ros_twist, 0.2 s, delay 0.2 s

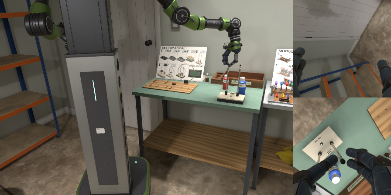R 180 -781 986, 18 21 -96, 85 46 26, 15, tips 0 -17 145, 12 15 146, -12 15 146. L 316 221 1081, 87 0 -50, -50 0 -87, 126, tips 0 75 145, 12 -74 147, -12 -74 147. Base. Camera -1282 -335 1367, 93 6 -37, 4 -100 -6

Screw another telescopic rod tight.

right_twist: {linear: {x: 0.002, y: -0.009, z: -0.001}, angular: {x: 0.01, y: 0.02, z: 1.27}}
right_gripper: {position: 0.015}
right_thumb: {thumb_x: 0.000, thumb_y: 0.000, thumb_z: 0.000}
right_index: {index_x: 0.000, index_y: 0.000, index_z: 0.000}
right_middle: {middle_x: 0.000, middle_y: 0.000, middle_z: 0.000}
left_twist: {linear: {x: 0.000, y: 0.000, z: 0.000}, angular: {x: 0.00, y: 0.00, z: 0.00}}
left_gripper: {position: 0.126}
left_thumb: {thumb_x: 0.000, thumb_y: 0.000, thumb_z: 0.000}
left_index: {index_x: 0.000, index_y: 0.000, index_z: 0.000}
left_middle: {middle_x: 0.000, middle_y: 0.000, middle_z: 0.000}
cmd_vel: {linear: {x: 0.000, y: 0.000}, angular: {z: 0.00}}
